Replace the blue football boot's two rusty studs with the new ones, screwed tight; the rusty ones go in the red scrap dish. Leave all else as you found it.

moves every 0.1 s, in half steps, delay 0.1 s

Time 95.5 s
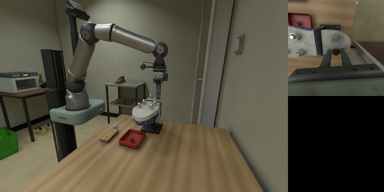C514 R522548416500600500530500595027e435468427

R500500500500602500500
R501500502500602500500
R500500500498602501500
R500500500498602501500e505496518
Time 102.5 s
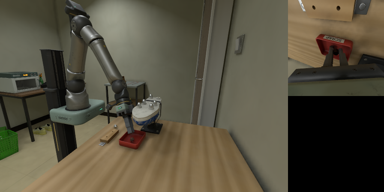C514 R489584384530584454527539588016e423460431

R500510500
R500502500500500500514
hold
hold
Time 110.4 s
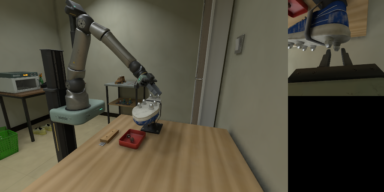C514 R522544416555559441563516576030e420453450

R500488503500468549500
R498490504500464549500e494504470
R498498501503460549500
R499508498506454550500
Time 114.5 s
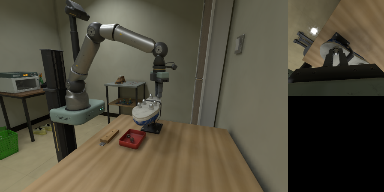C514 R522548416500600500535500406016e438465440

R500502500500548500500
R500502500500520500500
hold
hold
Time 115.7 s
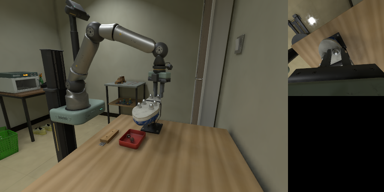C514 R522548416500600500581500442027e438465438

R500498500500392500500
R501498502500392500500
R500500500500392500500e494508470
R499502498500394500500
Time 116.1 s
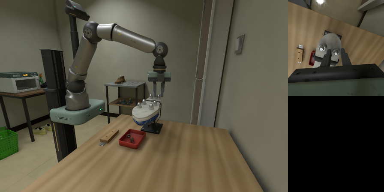C514 R522548416500600500598500520027e436466433

R499500498500392500500
R501500502500392500500
R500500500500392500500
R500500500500392500500e494516467
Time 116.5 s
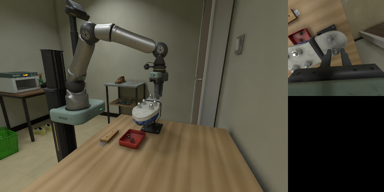C514 R522548416500600500552500586027e435468427

R500500500500392500500
R499500498501392502500
R500500500500392500500
R500502500500392500500
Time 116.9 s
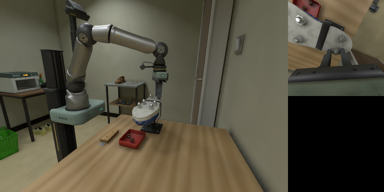C514 R522548416500600500472500596027e434471420

R500500500500392500500e497520468
R500500500500392500500
R500500500500392500500
R501500502500392500500
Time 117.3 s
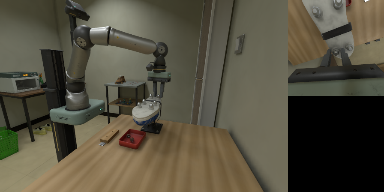C514 R522548416500600500410500544027e433475414

R500500500500394500500e500526468
R500500500500396500500
R500500500500410500500
R500500500500430500500
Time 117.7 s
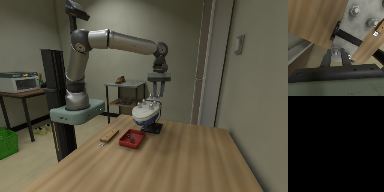C514 R522548416500600500406500467027e433480408

R500500500500462500500
R500502500500488500500
hold
R500500500500500500473
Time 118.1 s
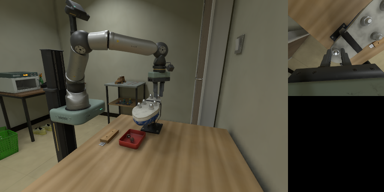C514 R522548416500600500417500445027e433482406

hold
hold
hold
R500500500500504500500
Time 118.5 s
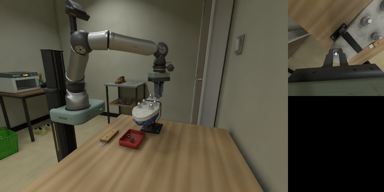C514 R522548416500600500417500445016e433482406

R500500500500516500500
R500500500500530500500
R500500500500536500500
R500500500500536500500e498496504
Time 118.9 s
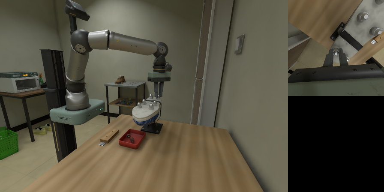C514 R522548416500600500409500459016e433481407

R500500500500536500500
R500500500500540500500
R500500500500566500500
R500500500500594500500
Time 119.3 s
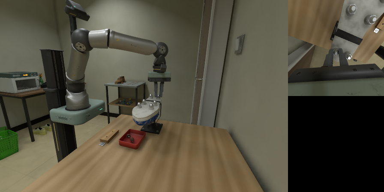C514 R522548416500600500401500489016e433480409

R500500500500606500500e500480524
R500500500500608500500
R500500500500610500500
R500500500500610500500
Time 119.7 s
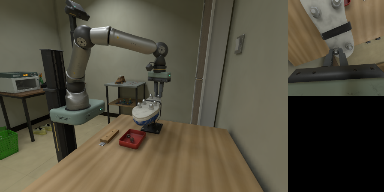C514 R522548416500600500423500564016e433475414

R500500500500608500500e503484525
R500500500500608500500
R500500500500608500500
R500500500498608501500
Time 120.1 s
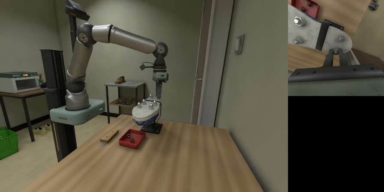C514 R522548416500600500496500600016e434471421

R500500500500610500500e506490525
R500500500500610500500
R500500500500608500500
R500500500500604500500
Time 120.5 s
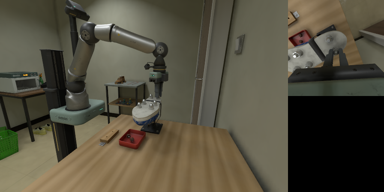C514 R522548416500600500571500570016e435469427

R500500500500578500500
R500500500500550500500
R500500500500538500500
R500500500500536500500e501498502
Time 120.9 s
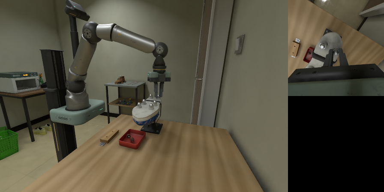C514 R522548416500600500597500524016e436467432

R500500500500536500500
R500500500500540500500
R500500500500566500500
R500500500500594500500
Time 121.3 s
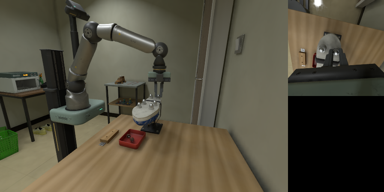C514 R522548416500600500600500492016e436466433

R500500500500606500500
R500500500500608500500e505498518
R500500500501610502500
R500500500500606500500
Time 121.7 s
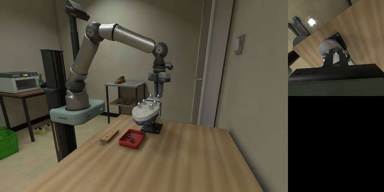C514 R522548416500600500564500423016e438465438

R500500500500590500500
R500500500500570500500
R500500500500538500500
R500500500500512500500
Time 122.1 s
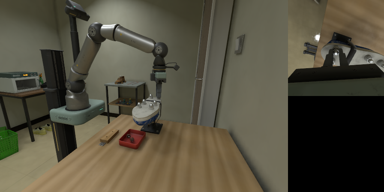C514 R522548416500600500508500400016e439465442

hold
hold
R500500500500496500511
R500500500500486500500
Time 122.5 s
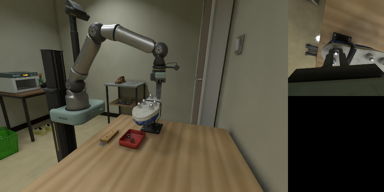C514 R522548416500600500506500400017e439465442

R500500500500448500500
R499500498500410500500e493502476
R500500500500396500500
R500500500500394500500
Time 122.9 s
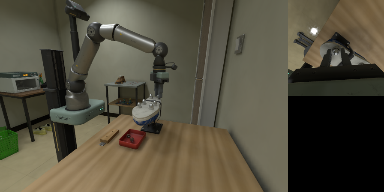C514 R522548416500600500551500414027e438465440

R501500502500392500500
R500500500500390500500
R500500500500392500500e492506471
R500500500500392500500
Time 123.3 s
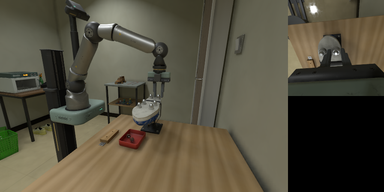C514 R522548416500600500598500479027e437466435

R499500498500392500500
R500500500500392500500
R500500500501392502500
R500500500501392502500e495512469
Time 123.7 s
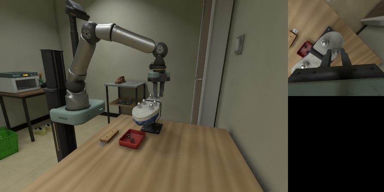C514 R522548416500600500581500558027e435467430

R500500500500392500500
R499500498500392500500
R501502502500392500500
R500502500500394500500e494518467
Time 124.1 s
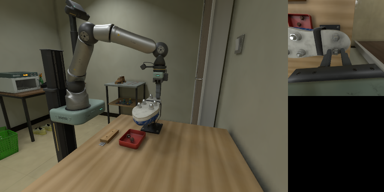C514 R522548416500600500512500599027e434470424

R500500500500394500500
R500500500500392500500
R501500502502392499500
R499500498500392500500
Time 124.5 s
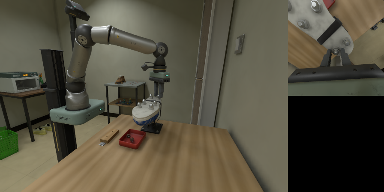C514 R522548416500600500436500577027e433473417

R499500498500392500500e498522470
R501500502500392500500
R500500500500392500500
R500500500500396500500e499526471
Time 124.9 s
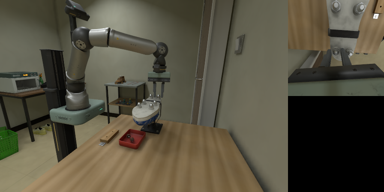C514 R522548416500600500400500505027e433478411

R500500500500412500500
R500502500500432500500
R500500503500460500500
hold
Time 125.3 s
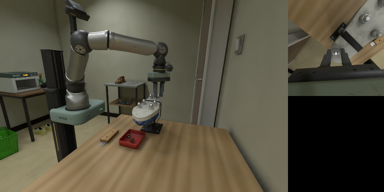C514 R522548416500600500415500447027e433482406

hold
R500500500500500500473
hold
hold
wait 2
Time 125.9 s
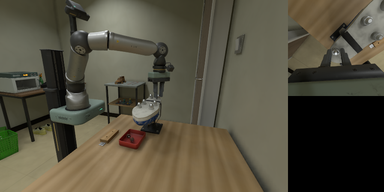C514 R522548416500600500417500445017e433483406

hold
R500500500500508500500
R500500500500548500500
R500500500500588500500e498482518
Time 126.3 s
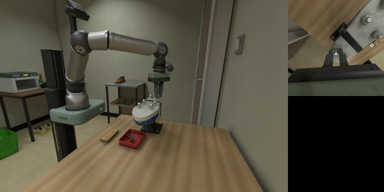C514 R522548416500600500413500451016e433482406

R500500500500604500500
R500500500500608500500
R499500498500610500500
R499500498500610500500e501480526
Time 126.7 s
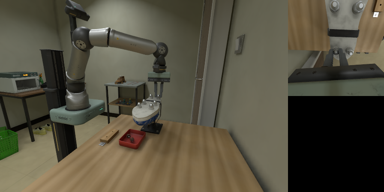C514 R522548416500600500404500528016e433478411

R499500498500608500500
R499500498498608501500
R499500498498608501500
R499500498500608500500e504484524
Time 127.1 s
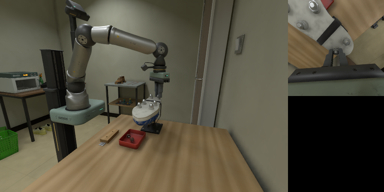C514 R522548416500600500456500590016e433473418

R499500498501610502500
R499500498501610502500
R498500501500608500500
R498500501498608501500e504490524
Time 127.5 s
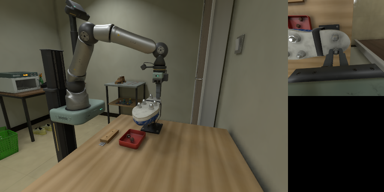C514 R522548416500600500537500593016e434470424

R498500501501608502500
R498500501500608500500
R498500501498608501500
R500500500501610502500
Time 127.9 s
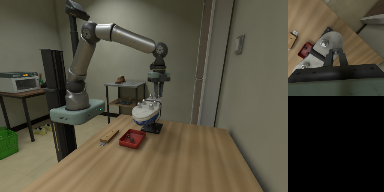C514 R522548416500600500593500536016e435467430

R500500500501610502500
R500500500500608500500e505496521
R500500500498608501500
R500500500498608501500
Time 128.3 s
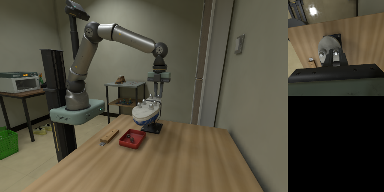C514 R522548416500600500589500455016e437466435

R500500500500610500500
R500500500500606500500
R500500500498590501500e505498514
R500500500500568500500
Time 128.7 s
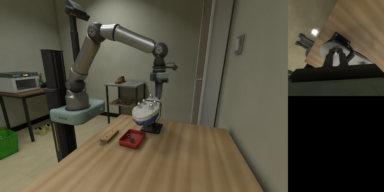C514 R522548416500600500530500404016e439465441

R500500500500538500500
R500500500500514500500
hold
hold
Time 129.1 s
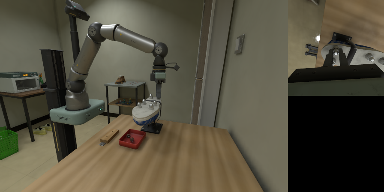C514 R522548416500600500505500400016e439465442

R500500500500494500511
R500500500500484500500
R500500500500450500500
R500500500500412500500
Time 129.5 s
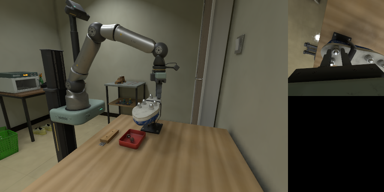C514 R522548416500600500516500401027e439465442

R500500500500396500500
R500500500500392500500
R500500500500390500500e492506471
R500500500500392500500
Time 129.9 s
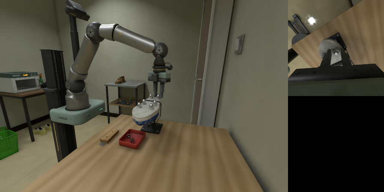C514 R522548416500600500581500442027e438465438

R500500497500392500500
R500500500500392500500
R500500500500392500500
R500500500500392500500e494510470
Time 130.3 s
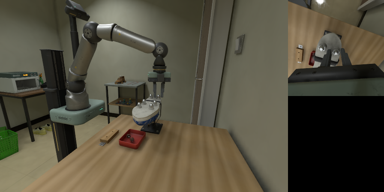C514 R522548416500600500598500520027e436467433

R500500500501392502500
R499500498500392500500
R501500502500392500500
R500500500500392500500e495512469
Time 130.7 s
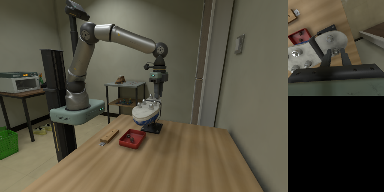C514 R522548416500600500551500586027e435469427

R500500500500394500500
R499500498500392500500
R501500502500392500500
R500502500500392500500e497520468
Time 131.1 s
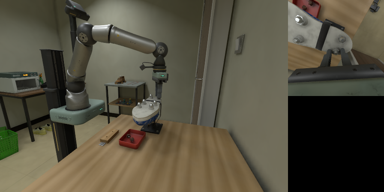C514 R522548416500600500472500596027e434471421

R500500500500392500500
R500500500500392500500
R500500500500392500500
R500500500500392500500e498526470
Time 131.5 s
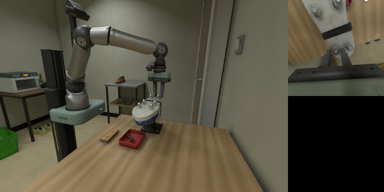C514 R522548416500600500410500544027e433475414

R500500500500392500500
R500500500500396500500
R500500500500412500500
R500502500500430500500
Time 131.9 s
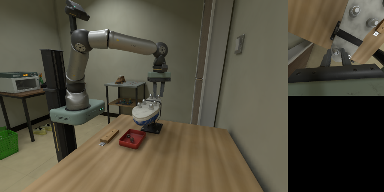C514 R522548416500600500405500467027e433480408

R500500500500460500500
hold
hold
R500500500500502500473
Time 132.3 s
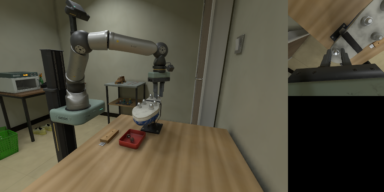C514 R522548416500600500417500445027e433482406

hold
R500500500500500500500
hold
R500500500500508500500e501504494
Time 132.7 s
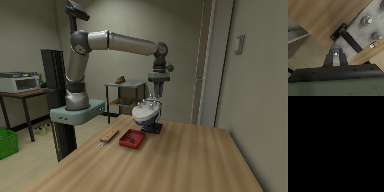C514 R522548416500600500416500445016e433482406

R500500500500546500500
R500500500500586500500
R500500500500604500500
R500500500500608500500e501478526
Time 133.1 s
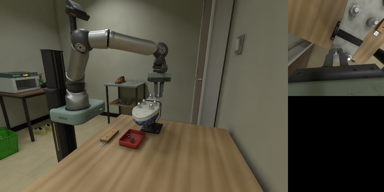C514 R522548416500600500401500486016e433480408

R500500500500608500500
R500502500500608500500
R500502500500608500500
R500500500500606500500e504484527
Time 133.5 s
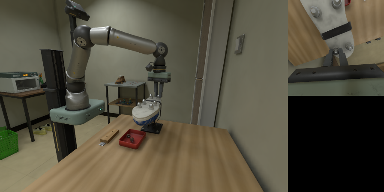C514 R522548416500600500423500564016e433475414

R500502500501608502500
R500502500501608502500
R500502500500608500500
R500500500500608500500e504486524
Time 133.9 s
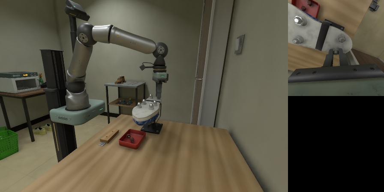C514 R522548416500600500494500600016e434471421

R500502500501608502500
R500502500500608500500
R500502500498608501500
R500502500501606502500
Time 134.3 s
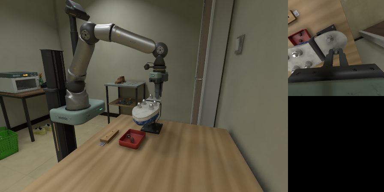C514 R522548416500600500569500572016e435468427

R500502500500606500500e504494519
R500502500498608501500
R500502500500608500500
R500500500500602500500
